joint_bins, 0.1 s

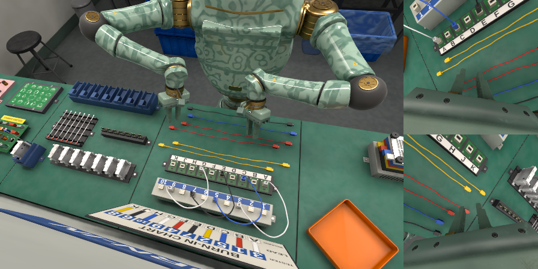R joints 116 46 -125 139 89 -89 74, 383 -214 132, 33 -13 -93, 70 -63 33, 25. L joints 95 28 -109 135 88 -109 104, 373 108 106, 41 8 -91, -60 -72 -34, 26. Torso joints 343. Base. Camera 812 88 818, -47 -21 -86, -26 96 -9

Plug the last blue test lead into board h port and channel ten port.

126 114 127 125 142 125 121 59 133 138 124 133 142 126 105 59 128 128 128 128
